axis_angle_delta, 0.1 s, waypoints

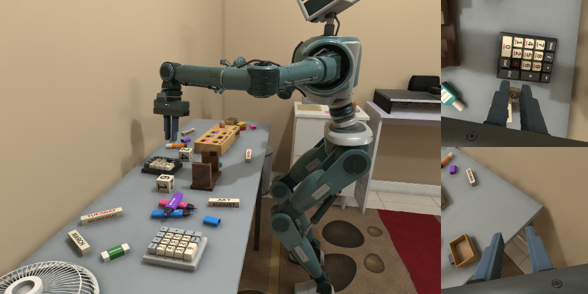R 535 -265 144, 43 63 -64, 82 -57 0, 29. L 534 434 111, 2 14 -99, 98 -22 -1, 15. Base. Camera 163 1322 426, 21 -91 -35, -98 -22 0

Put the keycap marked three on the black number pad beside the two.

right position: 0.0 0.0 0.0; rotation: -0.39 -0.19 0.90 0.2
left position: 0.4 1.1 -0.2; rotation: 0.00 0.00 1.00 5.0; gripper: 1.0
base: 0.0 0.0 0.0
